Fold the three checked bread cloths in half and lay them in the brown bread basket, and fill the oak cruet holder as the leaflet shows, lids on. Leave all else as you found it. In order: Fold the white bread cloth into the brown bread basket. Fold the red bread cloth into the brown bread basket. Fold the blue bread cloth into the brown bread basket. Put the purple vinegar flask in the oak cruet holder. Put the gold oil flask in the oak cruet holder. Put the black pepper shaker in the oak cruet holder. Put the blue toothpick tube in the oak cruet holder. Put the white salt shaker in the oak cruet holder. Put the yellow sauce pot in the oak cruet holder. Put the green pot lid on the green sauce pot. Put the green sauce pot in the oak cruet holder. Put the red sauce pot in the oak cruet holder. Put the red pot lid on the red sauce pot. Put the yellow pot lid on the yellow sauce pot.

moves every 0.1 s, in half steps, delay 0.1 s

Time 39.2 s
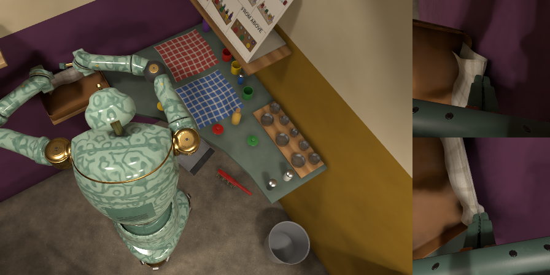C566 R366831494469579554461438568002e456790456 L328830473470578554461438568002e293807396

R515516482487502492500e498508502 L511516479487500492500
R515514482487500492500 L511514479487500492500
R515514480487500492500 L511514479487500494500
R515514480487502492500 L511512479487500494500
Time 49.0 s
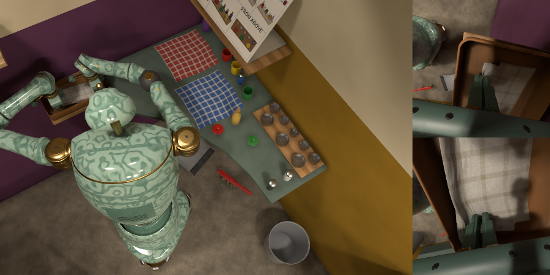C566 R379860474501600500451501587006e449805455 L341854450497600505451494587002e293809396

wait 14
R498500502502500502500
R495500505
R495500507504500503500
R495500507
R495500507504498503500
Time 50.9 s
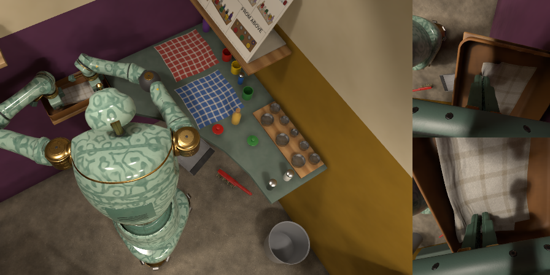C566 R378860475500600500451499587006e449805454 L341854450497600505451494587002e293809396

R493500507
R493500507504500503500
R495500507
R495500505504500503500
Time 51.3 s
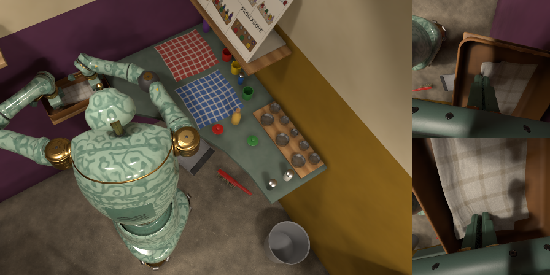C566 R377860476498600502450497587006e448805454 L341854450497600505451494587002e293809396

R493500505504500503500
R493500507504500501500
R493500507504500501500
hold
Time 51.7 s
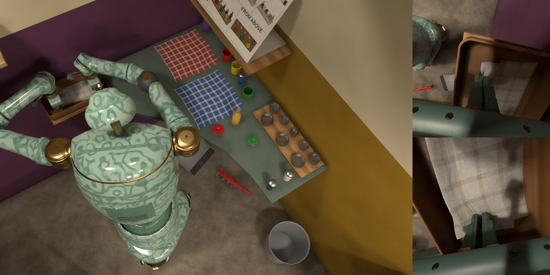C566 R376860478497600505450494587006e447805453 L341854450497600505451494587002e293809396

R500500502
hold
hold
R500494500502498500500
R500486500502496502500
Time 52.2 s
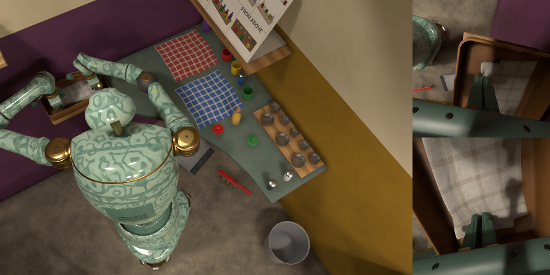C566 R375860479497600506450493587006e446805453 L341854450497600505451494587002e293809396

R500476498504496503500
R500470498506494503500
R500462498508488503500
R500458500508484501503
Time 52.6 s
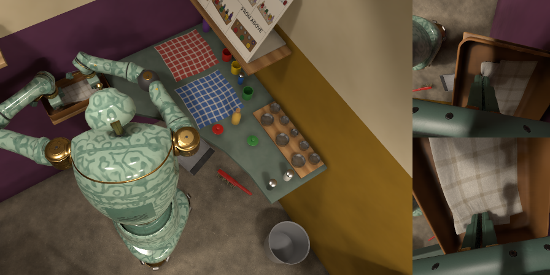C566 R375856479495599509448490585006e448803454 L341854451497600505451494587002e293809396

R498466502510476500500
R495478503510470498500
R495490505511468496503
R495494507511468494504
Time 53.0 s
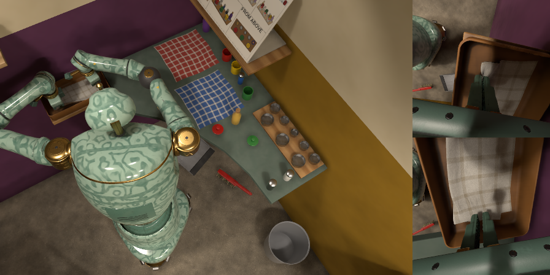C566 R375849479493599515434484574007e449798454 L340854450497600505451494587002e293809396

R495498507509468493500
R495498507509468493500
R495498507511468494500
R495496505511468494504
